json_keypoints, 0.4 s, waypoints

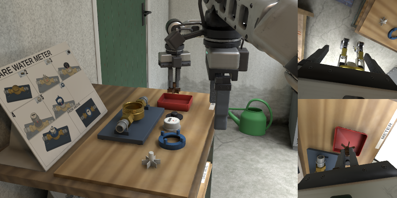R 411 -485 102, 0 0 -100, -96 -27 0, 13. L 313 136 272, 0 0 -100, 0 -100 0, 110. Base. Camera 377 730 526, 10 -92 -37, -99 -10 -1
{"right": {"points": [411.1, -484.9, 222.3, 427.0, -480.4, 102.4, 395.6, -489.3, 102.3]}, "left": {"points": [312.6, 135.9, 392.1, 312.5, 70.8, 272.1, 312.6, 200.8, 272.0]}, "base": [0.0, 0.0, 0.000]}

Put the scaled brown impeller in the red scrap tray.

{"right": {"points": [405.8, -491.4, 203.2, 415.6, -488.9, 83.2, 396.2, -494.5, 83.2]}, "left": {"points": [312.9, 136.1, 391.9, 312.9, 71.0, 271.9, 313.0, 201.0, 271.9]}, "base": [-0.2, 0.0, 0.000]}
